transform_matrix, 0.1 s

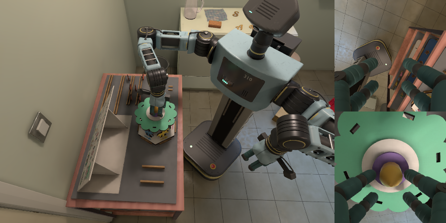R 412 -192 192, 0 0 -100, -84 -54 0, 37, tips 18 -27 131, 19 27 131, -19 26 131, -19 -26 131. L 360 250 307, 0 0 -100, 91 -41 0, 33, tips 19 25 131, 19 -25 131, -19 -25 131, -19 25 131. Base. Camera 717 186 936, -37 -39 -84, -72 69 0
right matrix: 0.538 -0.843 -0.001 0.412 -0.843 -0.538 0.000 -0.192 -0.001 0.001 -1.000 0.192; gripper: 0.037; thumb: 0.018 -0.027 0.131; index: 0.019 0.027 0.131; middle: -0.019 0.026 0.131; ring: -0.019 -0.026 0.131
left matrix: 0.410 0.912 0.000 0.360 0.912 -0.410 0.001 0.250 0.001 0.000 -1.000 0.307; gripper: 0.033; thumb: 0.019 0.025 0.131; index: 0.019 -0.025 0.131; middle: -0.019 -0.025 0.131; ring: -0.019 0.025 0.131
base: 0.000 0.000 0.000

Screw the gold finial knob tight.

right matrix: 0.943 -0.333 -0.002 0.404 -0.333 -0.943 -0.001 -0.201 -0.002 0.002 -1.000 0.191; index: 0.019 0.026 0.131; middle: -0.019 0.027 0.131; ring: -0.019 -0.026 0.130
left matrix: 0.410 0.912 0.000 0.359 0.912 -0.410 0.002 0.250 0.002 0.000 -1.000 0.307; thumb: 0.019 0.024 0.131; ring: -0.019 0.024 0.130
